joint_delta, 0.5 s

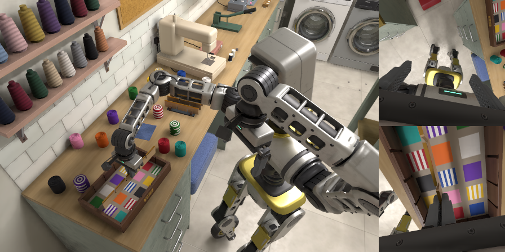R joints 98 48 -105 91 -85 81 12, 486 -259 110, 0 -1 -100, 50 -86 0, 3. L joints 157 26 -102 92 -29 106 -111, 267 83 483, 0 0 -100, 0 -100 0, 110. Torso joints 466. Base. Camera 582 379 993, -34 -61 -71, -88 48 1

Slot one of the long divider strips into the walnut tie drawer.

R485478500490495487500498 B500500500
